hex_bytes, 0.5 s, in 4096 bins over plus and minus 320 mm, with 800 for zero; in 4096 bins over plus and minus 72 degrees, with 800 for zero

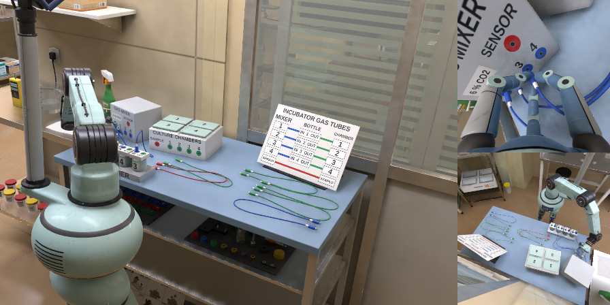R -466 857 2013, 68 46 57, -19 86 -47, 7, tips 0 -13 145, 9 5 145, -11 5 145. Base. Camera 897, 2 42 91, 100 -5 0

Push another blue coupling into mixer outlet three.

8027E7836800800800F09800800800800800800800800800800800800
